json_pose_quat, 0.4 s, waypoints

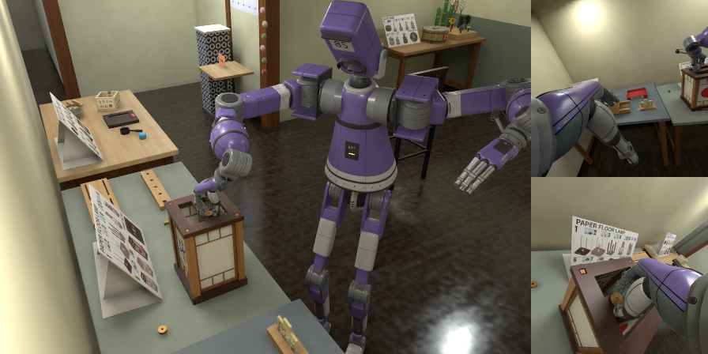R 536 -285 310, 0 -1 -100, 5 -100 1, 18, tips 8 29 124, 24 63 126, 6 60 125, -10 43 56. L 287 400 490, 17 -38 -91, -95 20 -26, 96, tips 15 12 123, 21 -106 124, 4 -106 125, -13 -107 122. Base. Camera 1410 439 1095, -74 -44 -51, -50 87 -2
{"right": {"position": [0.536, -0.285, 0.310], "rotation": [0.003, 1.000, 0.027, -0.001], "gripper": 0.018, "thumb": [0.008, 0.029, 0.124], "index": [0.024, 0.063, 0.126], "middle": [0.006, 0.060, 0.125], "ring": [-0.010, 0.043, 0.056]}, "left": {"position": [0.287, 0.400, 0.490], "rotation": [0.052, 0.598, -0.772, 0.208], "gripper": 0.096, "thumb": [0.015, 0.012, 0.123], "index": [0.021, -0.106, 0.124], "middle": [0.004, -0.106, 0.125], "ring": [-0.013, -0.107, 0.122]}, "base": [0.000, 0.000, 0.000]}

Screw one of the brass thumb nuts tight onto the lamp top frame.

{"right": {"position": [0.541, -0.284, 0.310], "rotation": [-0.001, 0.985, 0.175, 0.000], "gripper": 0.025, "thumb": [0.010, 0.024, 0.124], "index": [0.024, 0.069, 0.126], "middle": [0.006, 0.067, 0.125], "ring": [-0.010, 0.042, 0.056]}, "left": {"position": [0.288, 0.401, 0.490]}}
